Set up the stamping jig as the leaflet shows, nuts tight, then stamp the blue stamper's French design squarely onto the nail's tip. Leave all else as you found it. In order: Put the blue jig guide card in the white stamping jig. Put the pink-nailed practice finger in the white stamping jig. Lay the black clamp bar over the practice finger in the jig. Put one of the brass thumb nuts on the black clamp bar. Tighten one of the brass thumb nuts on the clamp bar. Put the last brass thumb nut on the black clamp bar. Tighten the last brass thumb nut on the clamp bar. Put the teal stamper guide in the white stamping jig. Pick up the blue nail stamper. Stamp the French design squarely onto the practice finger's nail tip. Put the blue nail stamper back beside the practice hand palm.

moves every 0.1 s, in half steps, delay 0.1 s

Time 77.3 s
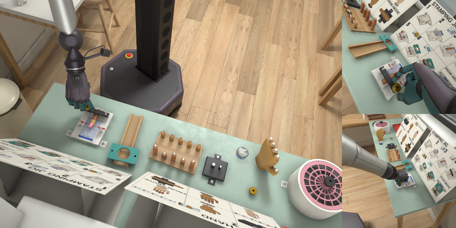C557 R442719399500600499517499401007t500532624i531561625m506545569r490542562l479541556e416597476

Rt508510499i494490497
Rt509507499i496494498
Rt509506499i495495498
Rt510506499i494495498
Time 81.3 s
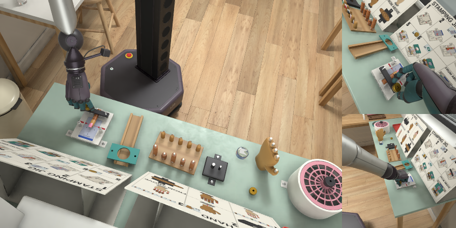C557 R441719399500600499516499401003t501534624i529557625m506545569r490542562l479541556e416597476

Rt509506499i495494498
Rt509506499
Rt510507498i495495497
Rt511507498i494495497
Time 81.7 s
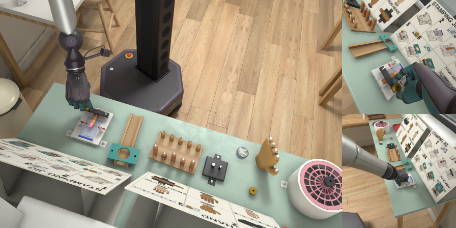C557 R441719399500600499517499401005t504532624i527558625m506545569r490542562l479541556e416597476

Rt512508498i493495497
Rt511508497i493494497
Rt511510497i495492497
hold
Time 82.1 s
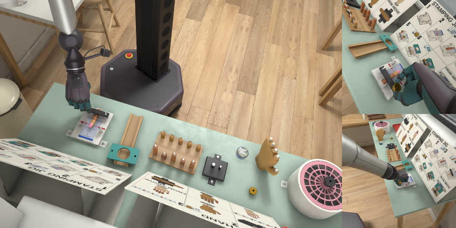C557 R441719399500600499517499401010t511529624i519563625m506545569r490542562l479541556e416597476

Rt505500500i498501500
Rt503498499i498503500
Rt503496499i499505500
Rt499497500i501504500
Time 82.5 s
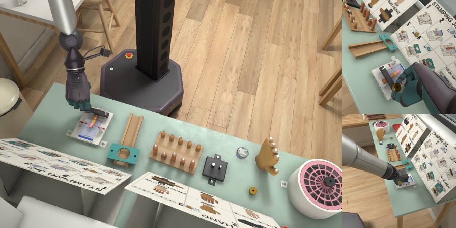C557 R442719399500600499517499401013t517527624i515565625m506545569r490542562l479541556e416597476

Rt492499500i507502500
Rt485503500i512497500
Rt484507500i514493500
Rt490508500i509492500
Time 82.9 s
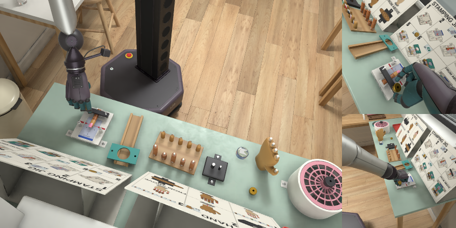C557 R442719399500600499517499401015t507526624i524566625m506545569r490542562l479541556e416597476

Rt499509500i502491499
Rt506511499i496490498
Rt508511499i494490497
Rt509507499i495494498
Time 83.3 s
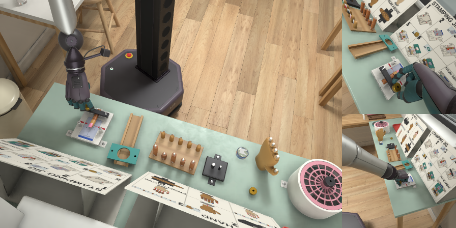C557 R441719399500600499516499401002t502534624i529557625m506545569r490542562l479541556e416597476

Rt509506499
Rt510506499i495495498
Rt511507498i495495497
Rt511508498i493495497
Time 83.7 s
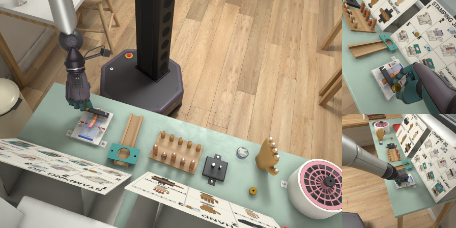C557 R442719399500600499517499401006t504532624i526559625m506545569r490542562l479541556e416597476

Rt512508497i494494497
Rt511509497i494493497
Rt510510497i496491498
Rt508511497
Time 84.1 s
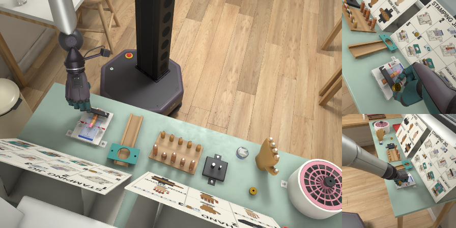C557 R441719399500600499517499401010t513529624i518563625m506545569r490542562l479541556e416597476

Rt504499500i498502500
Rt502496500i499505500
Rt500496500
Rt495498500i505503500
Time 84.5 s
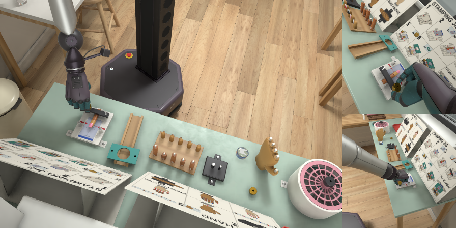C557 R442719399500600499517499401014t517526624i515566625m506545569r490542562l479541556e416597476

Rt488501500i511499500
Rt484506500i514495500
Rt487508499i511493499
Rt495509499i504492499
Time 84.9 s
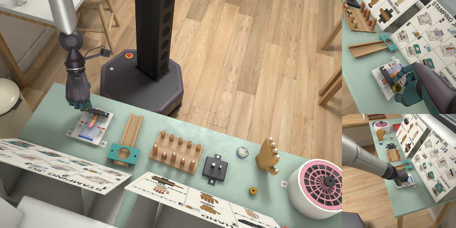C557 R442719399500600499517499401012t504528625i528565626m506545569r490542562l479541556e416597476

Rt504510499i498490498
Rt508510499i494489498
Rt509507500i495493499
Rt509506499i496494498
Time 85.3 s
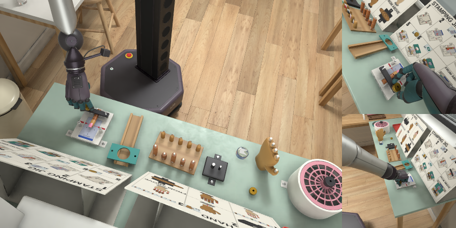C557 R441719399500600499516499401002t502534624i528557625m506545569r490542562l479541556e416597476

Rt510506499i496495497
Rt510507498i495495497
Rt511507498i494495497
Rt511508498i493494498
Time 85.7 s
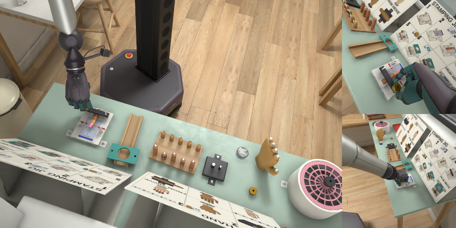C557 R441719399500600499517499401006t505531624i525560625m506545569r490542562l479541556e416597476

Rt512509497i494493497
Rt511510497i495492497
Ri497491497
Rt504500500i497501500
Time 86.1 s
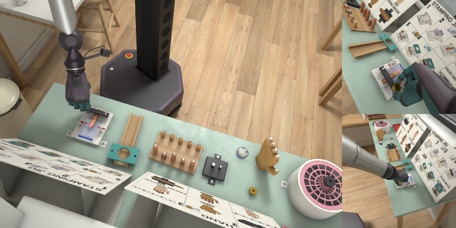C557 R441719399500600499517499401010t514529624i517563625m506545569r490542562l479541556e416597476

Rt503497500i499504500
Rt502496500i499505500
Rt498497500i502504500
Rt490500500i508501500
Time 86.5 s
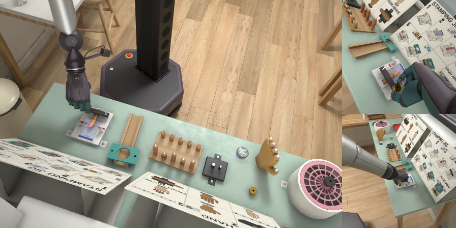C557 R442719399500600499517499401016t517526624i515567625m507545569r490542562l479541556e416597476

Rt485504500i514496500
Rt485507500i514493500
Rt492508499i508492499
Rt501509499i500491499
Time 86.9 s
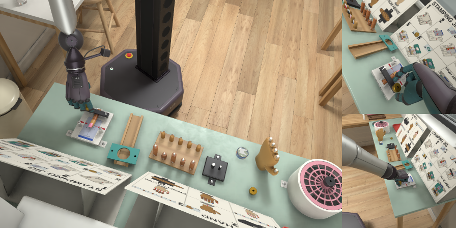C557 R442719399500600499517499401010t501529625i530563625m506545569r490542562l479541556e416597476

Rt507511499i495490498
Rt508510499i494490498
Rt509507499i496494498
Ri495495498
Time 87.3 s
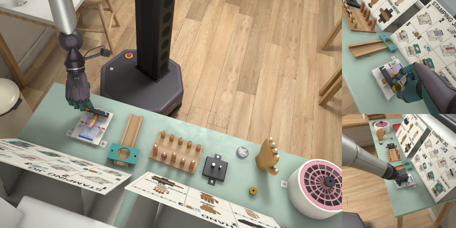C557 R441719399500600499516499401002t502534624i528557625m506545569r490542562l479541556e416597476

Rt510506498i495495497
Rt511507498i494495497
Rt512508498i494494497
Rt511508497i493494497
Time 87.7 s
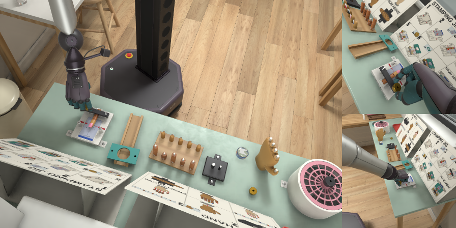C557 R441719399500600499517499401007t506531624i524560625m506545569r490542562l479541556e416597476

Rt511510497i494492497
hold
Rt507511497i499491498
Rt503499499i499503500
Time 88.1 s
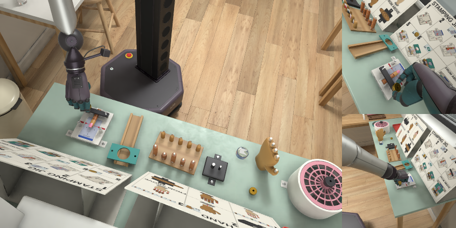C557 R441719399500600499517499401011t515529624i516563625m506545569r490542562l479541556e416597476

Rt503496500i499505500
Rt501496500i500505500
Rt494498500i506502500
Rt487502500i512498500
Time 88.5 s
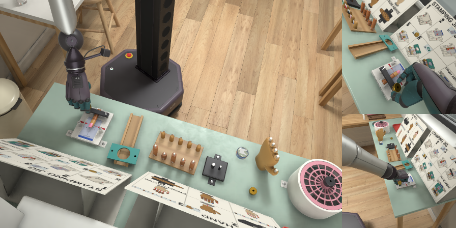C557 R442719399500600499517499401016t517525624i515568625m506545569r490542562l479541556e416597476

Rt484506500i515494500
Rt488508500i510493500
Rt497509500i503492499
Rt504510499i496490498
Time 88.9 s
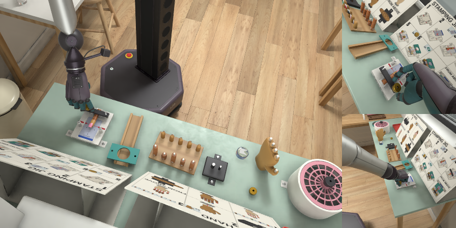C557 R442719399500600499517499401008t500531624i531562625m506545569r490542562l479541556e416597476

Rt508511498i494489497
Rt509507499i495493498
Rt509506499
Rt510506499i495495498
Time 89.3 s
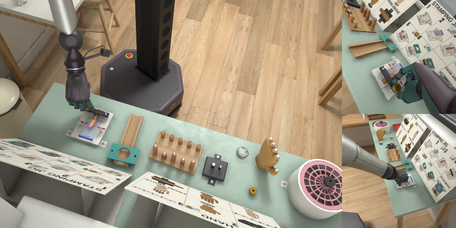C557 R441719399500600499516499401003t503533624i528557625m506545569r490542562l479541556e416597476

Rt510507498i494495497
Rt511507498i493495497
Rt512508497i494494497
Rt512509497i494493497
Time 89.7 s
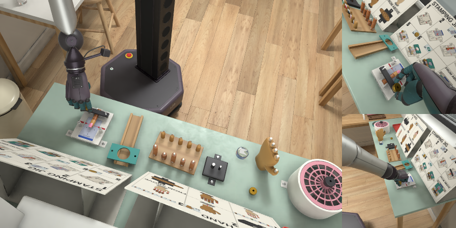C557 R442719399500600499517499401008t507530624i522561625m506545569r490542562l479541556e416597476

Rt511510497
Ri497491498
Rt506500500i498502500
Rt506497500i498505500
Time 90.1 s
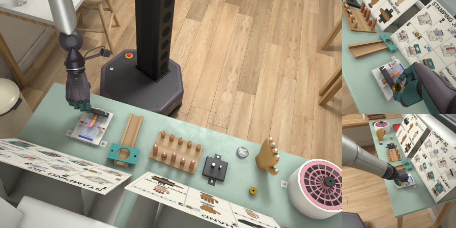C557 R442719399500600499517499401011t512528624i516563625m506545569r490542562l479541556e416597476

Rt505496500i499505500
Rt498498500i503503500
Rt489500500i509500500
Rt484505500i514495500
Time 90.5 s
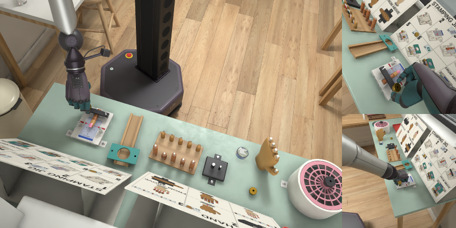C557 R442719399500600499517499401017t515525624i517568625m506545569r490542562l479541556e416597476

Rt485507500i513493500
Rt494509500i507492500
Rt502510499i499491498
Rt508511499i494489498
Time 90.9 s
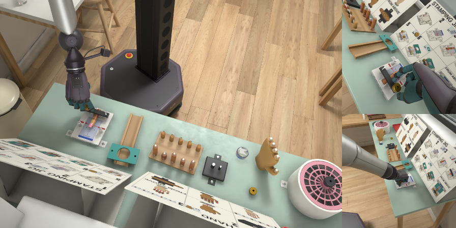C557 R442719399500600499516499401006t500532624i531560625m506545569r490542562l479541556e416597476

Rt509507500i494492498
Rt509506499
Rt509506499i495495498
Rt510506498i495495497
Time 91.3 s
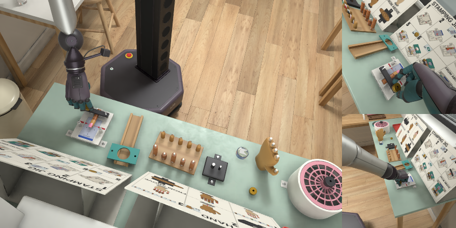C557 R441719399500600499517499401003t503534624i527557625m506545569r490542562l479541556e416597476

Rt511506498i494495497
Rt513506498i494495497
Rt515507498i494494497
Rt515508498i494493497
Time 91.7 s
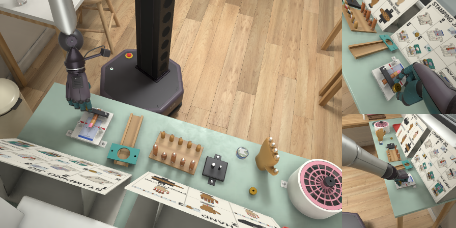C557 R442719399500600499517499401007t504531623i522561625m506545569r490542562l479541556e416597476

Rt514509498i496492498
Rt511509498i498492498
Rt508504499i500496499
Rt508498500i499503500
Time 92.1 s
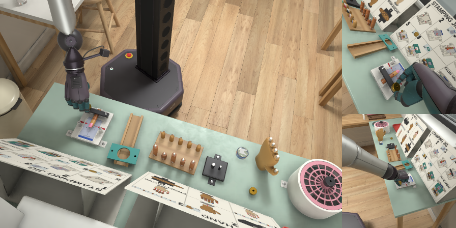C557 R441719398500600499517499401009t510530624i516563625m506545569r490542562l479541556e416597476

Rt508495501i499505500
Rt506496500
Rt501497500
Rt499499500
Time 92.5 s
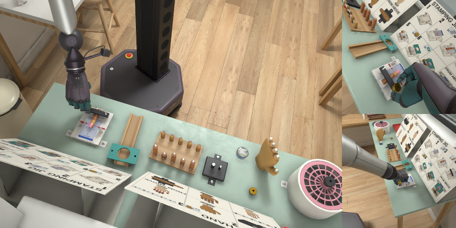C557 R442719399500600499517499401016t517525624i515567625m506545569r490542562l479541556e416597476

hold
Rt500501500
Rt499500500i500501500m500499504r500500502l500499501
Rt498500500r499500502l500498503
